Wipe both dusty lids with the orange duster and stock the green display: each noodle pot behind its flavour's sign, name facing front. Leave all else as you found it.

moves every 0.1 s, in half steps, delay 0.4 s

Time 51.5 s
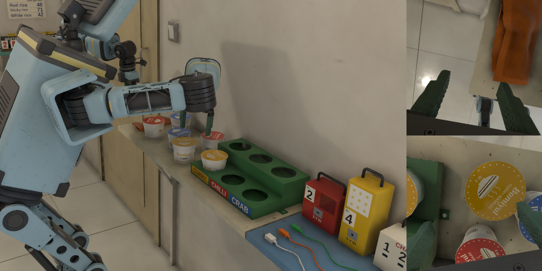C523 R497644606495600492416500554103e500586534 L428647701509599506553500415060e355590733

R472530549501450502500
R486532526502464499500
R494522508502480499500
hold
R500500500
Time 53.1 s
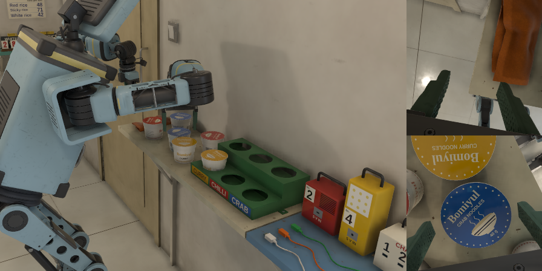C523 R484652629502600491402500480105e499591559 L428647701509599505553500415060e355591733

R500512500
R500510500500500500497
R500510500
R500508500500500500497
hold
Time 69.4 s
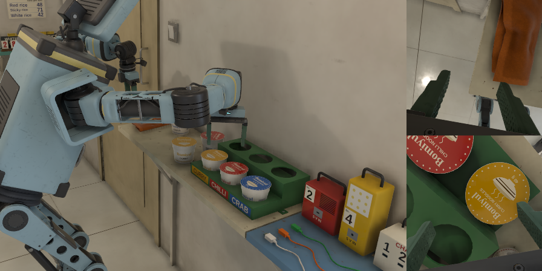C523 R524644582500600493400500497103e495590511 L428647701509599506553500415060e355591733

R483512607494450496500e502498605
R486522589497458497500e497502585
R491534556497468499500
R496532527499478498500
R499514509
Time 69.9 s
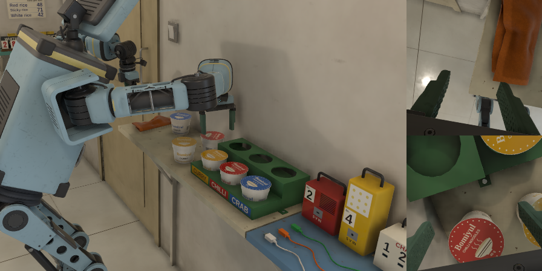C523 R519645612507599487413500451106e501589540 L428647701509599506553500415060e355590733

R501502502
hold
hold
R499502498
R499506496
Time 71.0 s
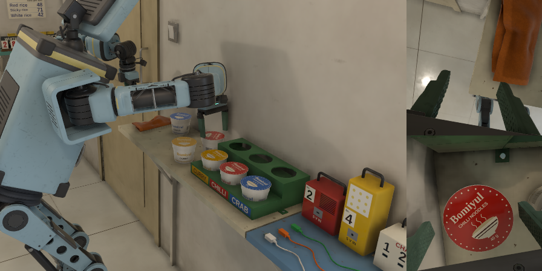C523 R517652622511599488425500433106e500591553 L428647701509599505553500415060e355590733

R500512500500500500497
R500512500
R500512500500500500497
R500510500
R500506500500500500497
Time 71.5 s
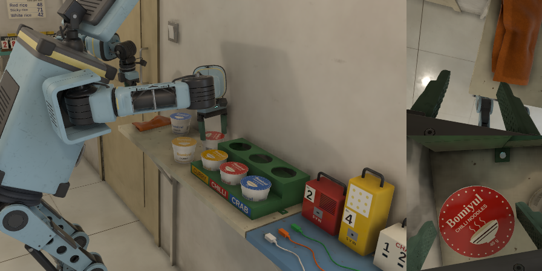C523 R517655622511599487426500433100e500592553 L428647701509599505553500415060e355590733

hold
R500500500500500500497
hold
R500500500500500500497
hold
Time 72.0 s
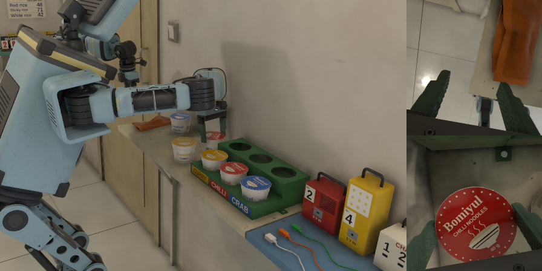C523 R517658622511599487426500433091e500594554 L428647701509599505553500415060e355590733

R500500500500500500497
hold
R500500500500500500497
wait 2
R500474500
R497444497
R478418486502488499500
R463410470502472499500
R481414445500466500500
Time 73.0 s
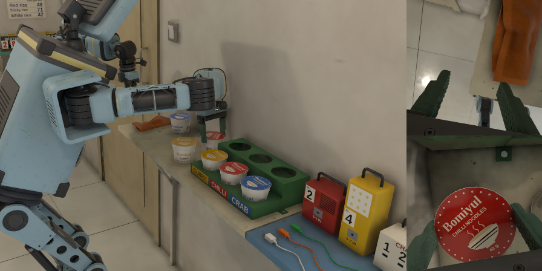C523 R517658622511599487426499433088e500594554 L428647701509599505553500415060e355590733

R512430424498464501500e493466416
R546460413501464502500e493486410
R569482409501464502500e492504414
R580496412500464500500e490514419
R584500412499464498500e490518432
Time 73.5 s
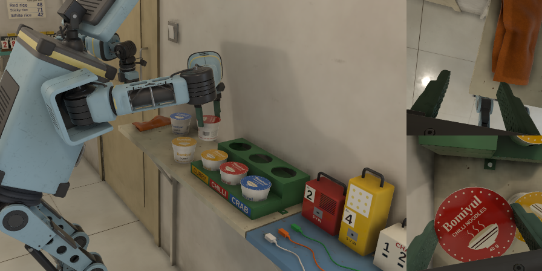C523 R512638615514599490438501422088e500585544 L428647701509599505553500415060e355590733

R584500412500464500500e488518439
R583502413498464501500e487516448
R583502413500464500500e487514456
R580498418499466498500e488508464
R564498432499472498500
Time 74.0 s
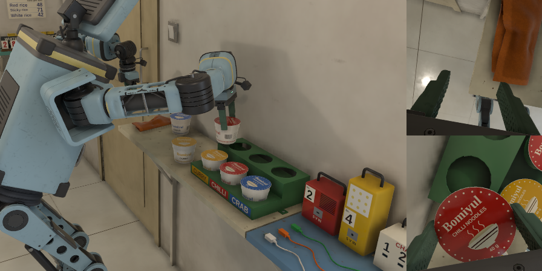C523 R528632594516599495464501407088e497585521 L428647701509599505553500415060e355590733

R545498451500480500500
R523502475500488500500
R508500493
hold
hold
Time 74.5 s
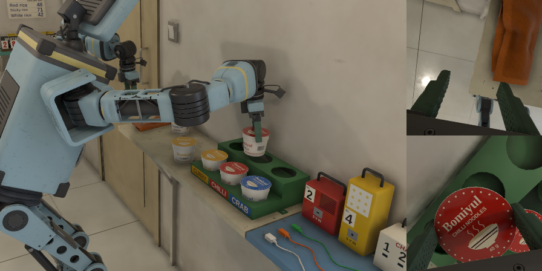C523 R551632569517599500498501400088e494588510 L428647701509599506553500415060e355590733

hold
R503518503
R504534507497500499500
R504544505
R501542502
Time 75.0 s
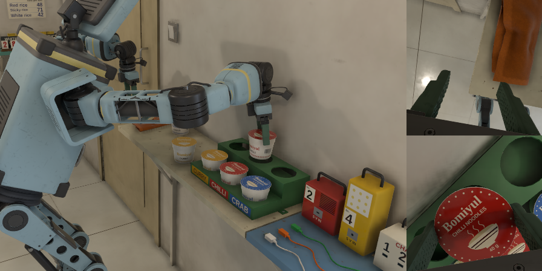C523 R554632566517599501503501400088e494589509 L428647701509599505553500415060e355590733

R499534498
R500524500
R500512500
hold
hold
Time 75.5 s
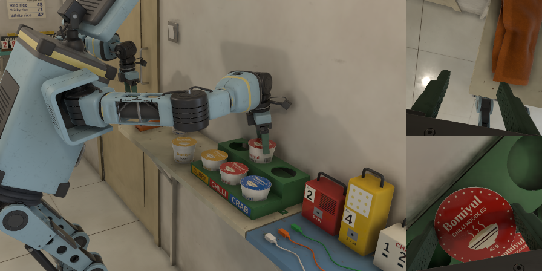C523 R555641567517599500503499400088e494592510 L428647701509599505553500415060e355590733

R500500500500500500512
hold
hold
hold
R500496500
R498472501
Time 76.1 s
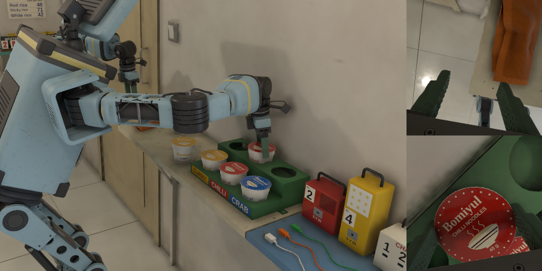C523 R555644567517599500503500400089e494593509 L428647701509599505553500415060e355590733

R492448507500498500500
R462442525501486502500
R429450545501470504500e491476492
R405470557499462504500
R395490565499462504503
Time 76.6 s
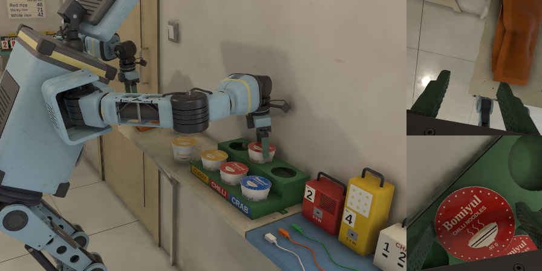C523 R555642567517599500503500400100e494592509 L428647701509599505553500415060e355590733

R390500569499460504500
R390502569499460504500
R390500567499460504500e508490523
R390502567499462504500e510482537
R391506566499462504500
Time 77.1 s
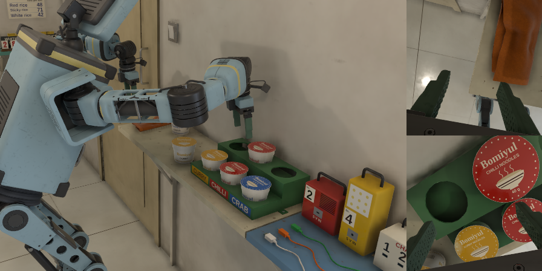C523 R536631579514599504528500404101e493588509 L428647701509599505553500415060e355590733

R397518564499460504500
R409548556499460504503
R430576543499462503500
R457582523499470503500e511526526
R482566508499478503500e506526513
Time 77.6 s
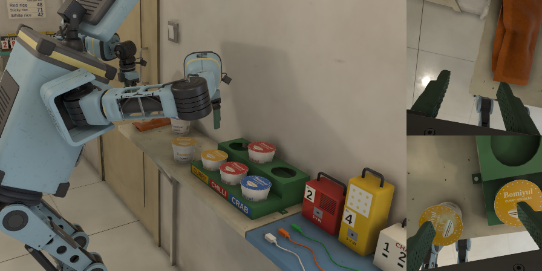C523 R509632595510599507558499419103e496585516 L428647701509599505553500415060e355590733

R496538501501488502500e503518501
R500512500
R500500500500500500500
hold
hold
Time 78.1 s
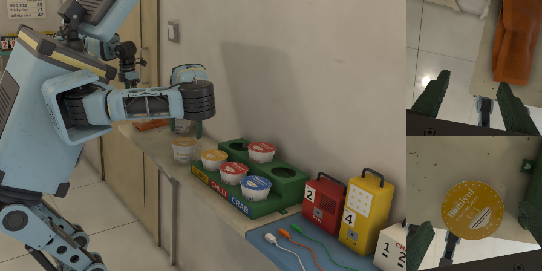C523 R490649606505600507582500443106e499591526 L428647701509599505553500415060e355591733

R501504502
R499508504
R499510504500498500500
R499510504500498500497
R499512503
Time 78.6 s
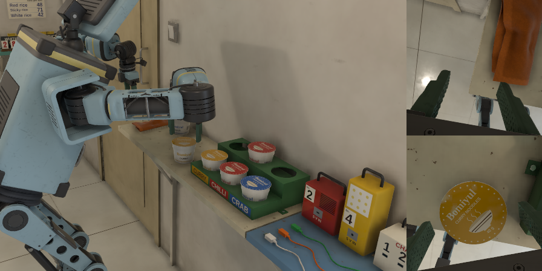C523 R490651606505600508583500445106e499592526 L428647701509599505553500415060e355590733

R501512502500500500497
R500512500
R500510500500500500497
R499510498
R500512500498500501497
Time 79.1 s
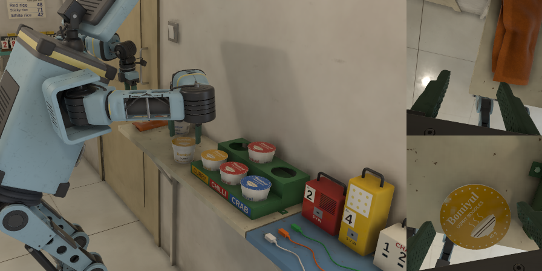C523 R490653607505600508584500446103e500593527 L428647701509599505553500415060e355590733

R500512500
R500512500500500500497
R502510499
R500506500500500500497
R500502500
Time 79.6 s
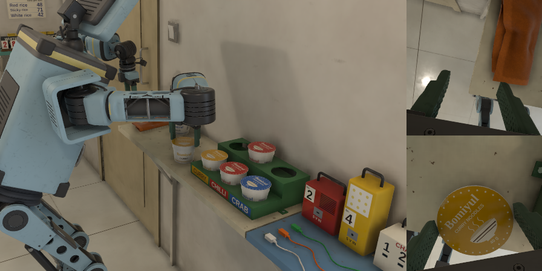C523 R490656607504600507584500446094e500595528 L428647701509599505553500415060e355590733

R500502500500500500497
hold
R500500500500500500497
R500484500
R500458500500502500497
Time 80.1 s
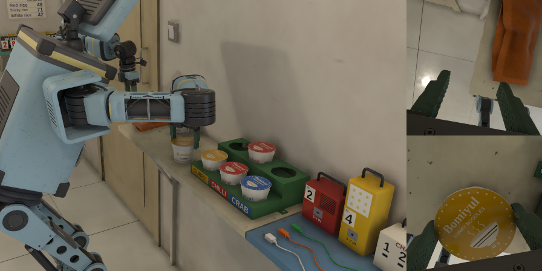C523 R490658607504600507584500446089e500595528 L428647701509599505553500415060e355590733

R506428498500516500500
R513408496500532500500e493452492
R539408489499544498500
R565420480499550498500
R585452471500552500500
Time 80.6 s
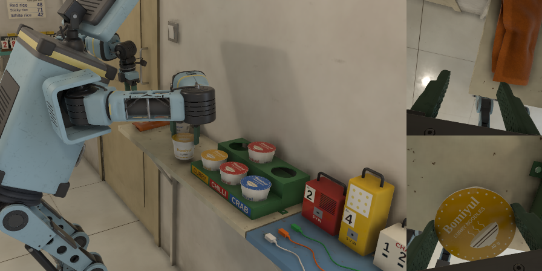C523 R490652607504600507583500444089e500594527 L428647701509599505553500415060e355590733

R599476467500552500500
R604492465499552498500
R609498465499552498500e497498491
R606502464499552498500
R600500466499550498500
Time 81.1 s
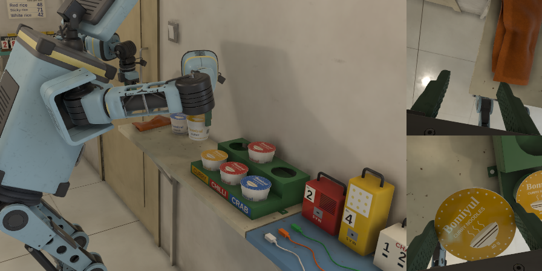C523 R506633602507600505551500414089e498585523 L428647701509599505553500415060e355590733

R583502472499540498500
R565502480499530498500
R537500490499518498500
R511500496
hold
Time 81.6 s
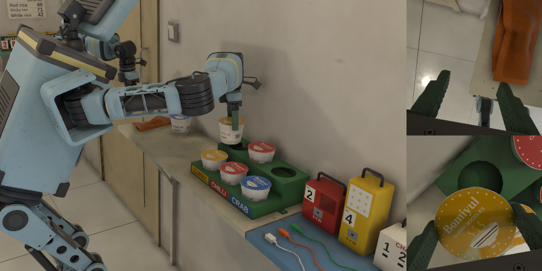C523 R531632594509600501509500400089e498585522 L428647701509599505553500415060e355590733

hold
R500512500500500500500
R500526500501500502500
R500536500
R500538500
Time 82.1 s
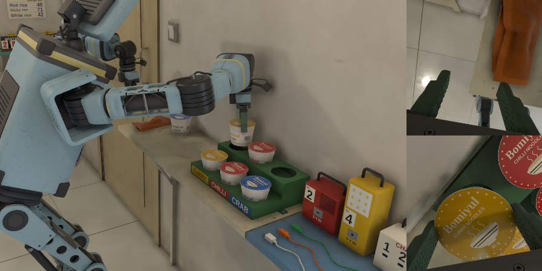C523 R540632591510600499494500400089e498586524 L428647701509599505553500415060e355590733

R498534501
R497528499
R499520498
R500516500
R500510500
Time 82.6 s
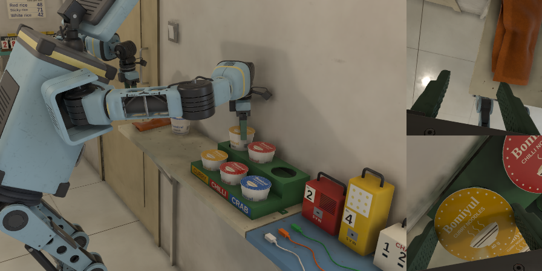C523 R540640591509600500494500400089e498589523 L428647701509599505553500415060e355590733

hold
hold
R500500500
hold
hold
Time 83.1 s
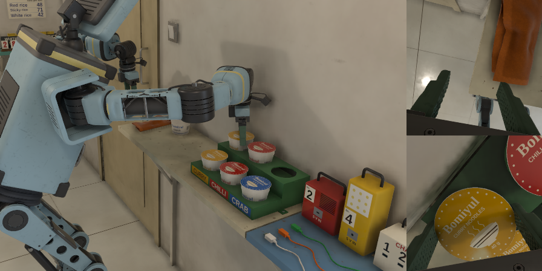C523 R540644591509600500494500400089e499591523 L428647701509599505553500415060e355590733

hold
R500500500500500500511
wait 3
R500490500
R499466503
R491446516500498500500
